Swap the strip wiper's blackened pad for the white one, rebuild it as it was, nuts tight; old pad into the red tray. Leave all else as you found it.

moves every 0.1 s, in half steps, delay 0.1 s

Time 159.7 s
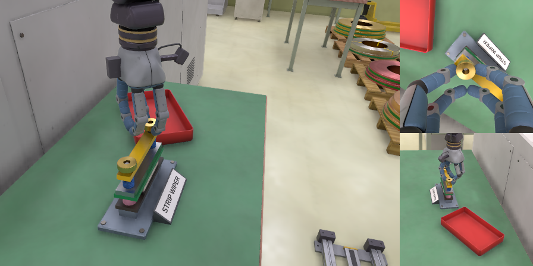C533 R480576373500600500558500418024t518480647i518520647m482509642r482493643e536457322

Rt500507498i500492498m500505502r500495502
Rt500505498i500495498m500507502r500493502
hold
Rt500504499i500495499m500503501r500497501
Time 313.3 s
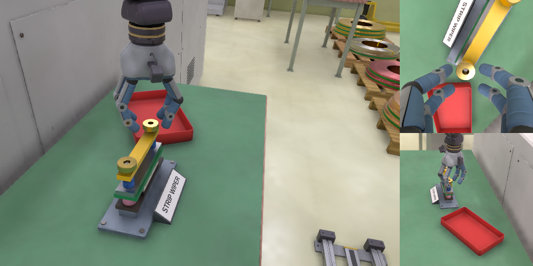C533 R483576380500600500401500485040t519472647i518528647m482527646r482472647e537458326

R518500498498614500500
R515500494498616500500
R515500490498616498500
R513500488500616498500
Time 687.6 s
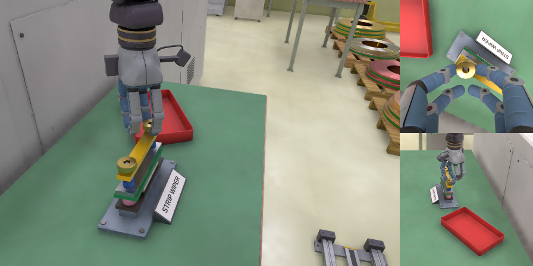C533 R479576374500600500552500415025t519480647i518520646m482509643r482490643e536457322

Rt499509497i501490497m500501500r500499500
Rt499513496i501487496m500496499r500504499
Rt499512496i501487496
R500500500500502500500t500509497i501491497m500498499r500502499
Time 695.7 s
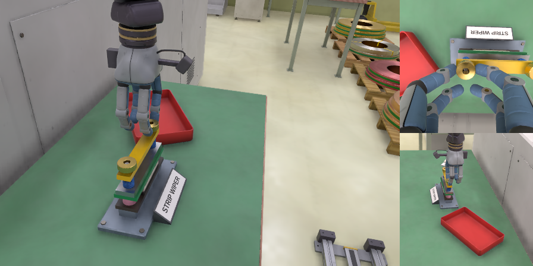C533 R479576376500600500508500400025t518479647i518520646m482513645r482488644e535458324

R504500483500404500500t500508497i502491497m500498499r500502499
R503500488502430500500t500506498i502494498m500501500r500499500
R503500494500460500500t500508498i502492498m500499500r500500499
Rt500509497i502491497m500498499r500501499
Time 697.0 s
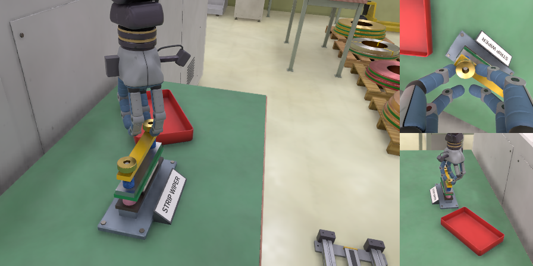C533 R479576374500600500537500407028t519477647i518522646m482512644r482488643e536457323

R500500516500610500500t500494499i500507500m500510501r500490501
R502500518498612500500t500494500m500512502r500488502
R506500517498612500500t500497500i500504500m500511502r500489503
R508500515498614500500m500507502r500492502
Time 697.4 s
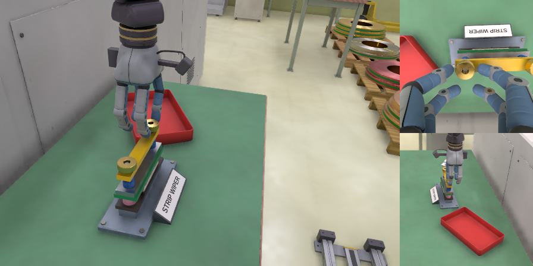C533 R479576377500600500462500407040t519471647i518527646m482522645r482479645e535458325

R512500513500614498500t500501500m500504501
R513500511500614498500
R517500506498612500500
R517500504498612500500m500501500
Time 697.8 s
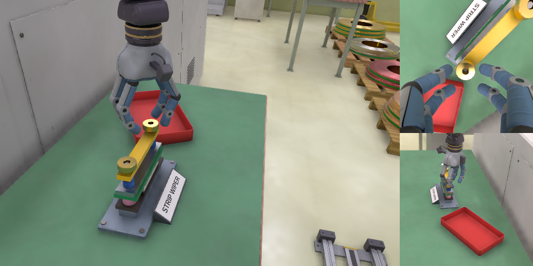C533 R482576380500600500407500462040t519472647i518528646m482527646r482473646e536458326

R518502500500612500500
R516502498500614500500
R515498494500614500500
R515500492498614500500
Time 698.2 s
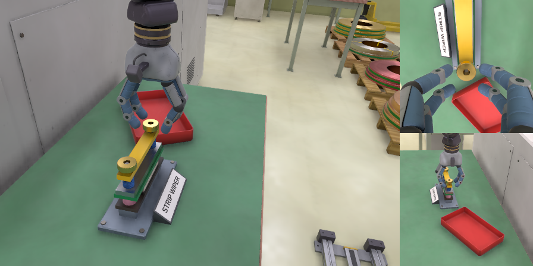C533 R485576380500600500408500540040t519472647i518528646m482528646r482473646e538457325

R513500488498612500500
R509500489498604500500
R505500489500568498500
R504500496500528500500r500499501
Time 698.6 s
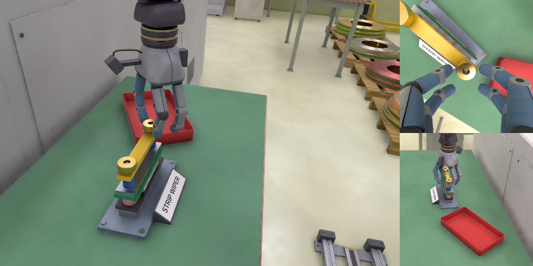C533 R487576378500600500459500591040t519472647i518528646m482528646r482473646e540456324

R500500500500506500500
Rr500499500
hold
Rt500502500i500498500m500499500r500502500
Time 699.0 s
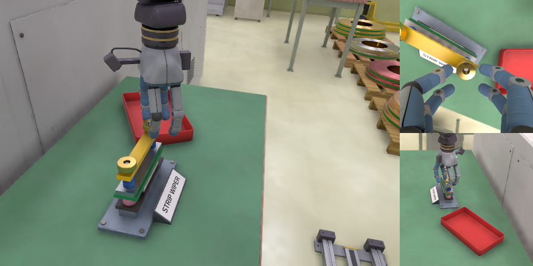C533 R487576377500600500465500594040t519472647i518528646m482528646r482472646e540456324

Rt500505500i500495500m500495500r500506500
Rt500505500r500509500
Rt500505500i500495500m500495500r500505500
Rt500505500i500495500m500495500r500505500
Rt500505500i500495500m500495500r500503500
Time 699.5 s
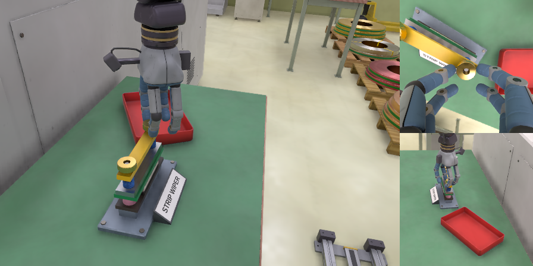C533 R487576377500600500465500594030t519477647i518523646m482523646r482479647e540456324

Rt500502499i500497499m500498499r500503499
Rt500505498i500492498m500494498r500507498
Rt500509496i500487495m500489496r500512495
Rt500511496i500485495m500488496r500512495
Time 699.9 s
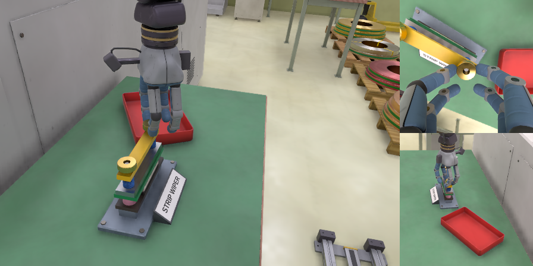C533 R487576377500600500465500593026t519479647i518521647m482517645r482484645e540456324

R500500500500498500500t500512496i500484494m500490496r500510496
R500500500500490500500m500494498
R500500502500478500500r500503500
R497500506500458500500i500484495
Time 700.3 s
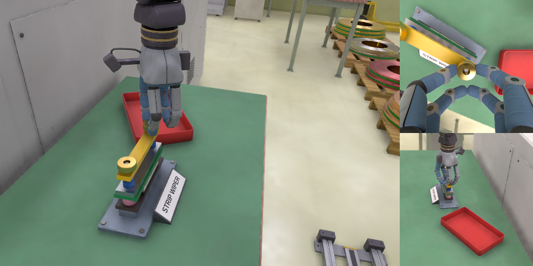C533 R487576377500600500460500592024t519480646i518521646m482508642r482494641e540456324

R495498509500438500500i500483494m500497499r500503499
R491498509502414500500
R489500509502396500500t499510497i500486496m500500501r500501500
R485500508500386500500i500486495m500499500
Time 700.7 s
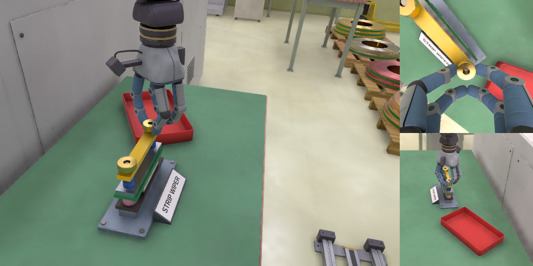C533 R486576379500600500422500563024t519480646i518520646m482508642r482494642e538457325

R485500508500384500500t499509497i500487496m500499500r500500501
R482500504500382502500t499508497i500488496m500501500r500499500
R482498500502382502500t499507498i500490497m500503501r500497501
R482498500502382502500t499506498i501493498m500504501r500496501
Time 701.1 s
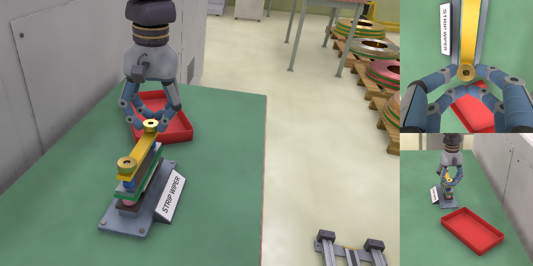C533 R483576379500600500401500487024t519480646i518520646m482509643r482493643e537458326

R483500494502384500500
R485500490502384500500i501492498
R488500485500382500500t499508498i501491497m500499500r500501500
R492500485500382500500t499507498i501493498m500502501r500498501
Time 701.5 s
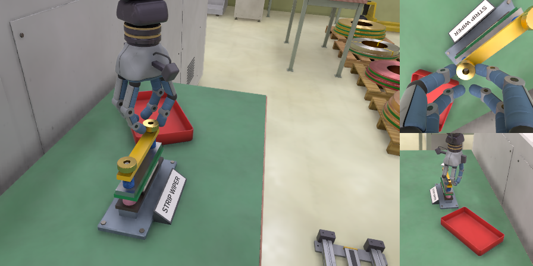C533 R480576378500600500441500419025t519479647i518520646m482512644r482490644e535458325

R492500483500384502500t499508497i501492497m500499500r500501500
R498500482502384502500t500505498i501495498m500503501r500497501
R500500482502386502500i501494498
R504500485500404500500i501495499
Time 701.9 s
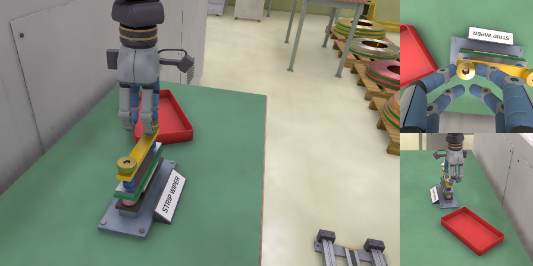C533 R479576375500600500519500402025t519479647i518520646m482513644r482489644e536457323

R505500489500430500500t499507498i501493498m500501500r500499500
R501500494500462500500t499509498i501491498m500498499r500502499
R502498496500484500500t500507498i501493498m500499499r500501499
Ri501492498m500498500r500502500
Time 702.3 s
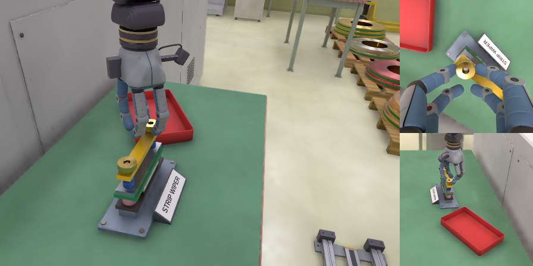C533 R480576373500600500558500418025t519479647i518520646m482513644r482488644e536457322

R500500500t500508497i501490497m500498499r500502499
R500500500500502500500t499507498i501492498
R500500500500508500500t500502500i500498500m500500499r500500499
R498500502500514500500t500499500i500501500m500502500r500498500
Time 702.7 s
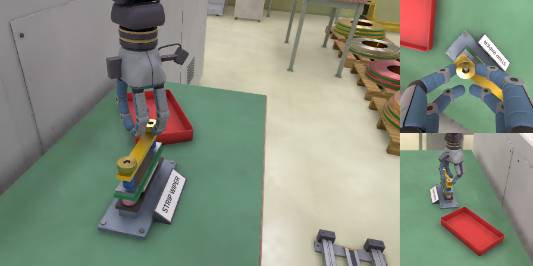C533 R480576373500600500557500418025t519479647i518520647m482511643r482490643e536457322

R498500504500528500500
R497500506500544500500t500499500i500501500m500503501r500497501
R497500510500574500500t500499500i500501500
R498500514498600500500t500497500i500503500m500504501r500496501
